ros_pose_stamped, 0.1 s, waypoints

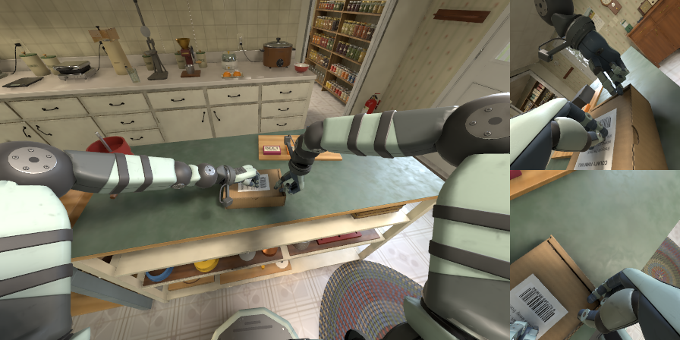R 500 -122 81, 3 70 -71, -1 -71 -70, 5, tips 13 26 105, 13 51 105, 5 37 62, -8 34 55. L 527 -40 75, 13 -37 -92, -47 80 -38, 0, tips 10 -40 103, 18 -42 105, 3 -44 105, -10 -42 102. Base. Camera 135 -6 546, 70 -6 -71, -8 -100 0
right_pose: {position: {x: 0.4998, y: -0.1225, z: 0.0813}, orientation: {x: -0.925, y: 0.010, z: -0.010, w: 0.379}}
right_gripper: {position: 0.0055}
right_thumb: {thumb_x: 0.0129, thumb_y: 0.0259, thumb_z: 0.1048}
right_index: {index_x: 0.0133, index_y: 0.0512, index_z: 0.1047}
right_middle: {middle_x: 0.0054, middle_y: 0.0368, middle_z: 0.0620}
right_ring: {ring_x: -0.0084, ring_y: 0.0337, ring_z: 0.0552}
left_pose: {position: {x: 0.5273, y: -0.0401, z: 0.0749}, orientation: {x: -0.250, y: 0.948, z: -0.198, w: 0.016}}
left_gripper: {position: 0.0000}
left_thumb: {thumb_x: 0.0102, thumb_y: -0.0402, thumb_z: 0.1034}
left_index: {index_x: 0.0176, index_y: -0.0416, index_z: 0.1053}
left_middle: {middle_x: 0.0031, middle_y: -0.0438, middle_z: 0.1053}
left_ring: {ring_x: -0.0104, ring_y: -0.0423, ring_z: 0.1022}
base: {forward: 0.0000, left: 0.0000, turn_left: 0.000}

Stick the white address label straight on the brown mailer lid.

right_pose: {position: {x: 0.5000, y: -0.1224, z: 0.0790}, orientation: {x: -0.925, y: 0.015, z: -0.007, w: 0.379}}
right_gripper: {position: 0.0067}
right_thumb: {thumb_x: 0.0130, thumb_y: 0.0256, thumb_z: 0.1049}
right_index: {index_x: 0.0131, index_y: 0.0531, index_z: 0.1051}
right_middle: {middle_x: 0.0054, middle_y: 0.0367, middle_z: 0.0615}
right_ring: {ring_x: -0.0084, ring_y: 0.0337, ring_z: 0.0548}
left_pose: {position: {x: 0.5278, y: -0.0693, z: 0.0712}, orientation: {x: -0.243, y: 0.950, z: -0.196, w: 0.009}}
left_thumb: {thumb_x: 0.0132, thumb_y: -0.0466, thumb_z: 0.1013}
left_index: {index_x: 0.0169, index_y: -0.0371, index_z: 0.1035}
left_middle: {middle_x: 0.0039, middle_y: -0.0405, middle_z: 0.1045}
left_ring: {ring_x: -0.0101, ring_y: -0.0425, ring_z: 0.1022}
base: {forward: 0.0000, left: -0.0001, turn_left: 0.000}
